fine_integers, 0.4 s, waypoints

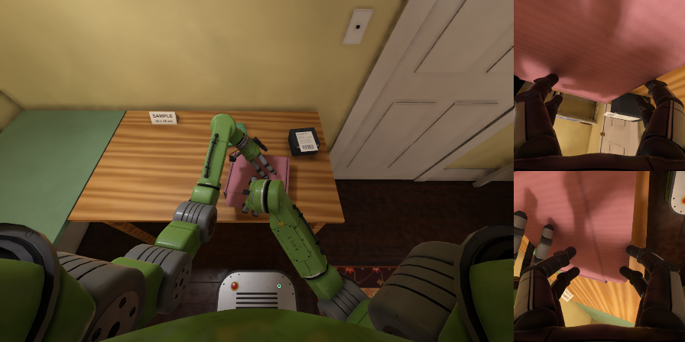R 407 16 99, 43 19 -88, -89 27 -37, 72, tips 18 -41 147, 18 47 147, -18 41 146, -18 -41 147. L 566 -37 84, 0 -58 -81, 96 22 -15, 123, tips 18 72 146, 18 -68 146, -18 -68 147, -18 68 146. Base. Head 0 57. Camera 102 0 741, 54 0 -84, 0 -100 0
40678,1586,9900,-16547,20898,-1685,7172,1821,-4099,14650,1842,4673,14654,-1842,4052,14648,-1842,-4077,14662,56606,-3721,8447,16228,21373,-6827,12329,1831,7158,14562,1842,-6771,14640,-1842,-6813,14684,-1842,6785,14636,0,0,0,3,9985

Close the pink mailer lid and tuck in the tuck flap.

41251,1431,8739,-16217,20478,-2441,5646,1822,-4104,14650,1842,1766,14257,-1842,4023,14672,-1842,-4112,14664,56363,-3740,8294,16108,21531,-6874,10775,1931,5432,14976,1842,-6740,14675,-1842,-6750,14697,-1842,6777,14644,-17,-33,-1,16,9984
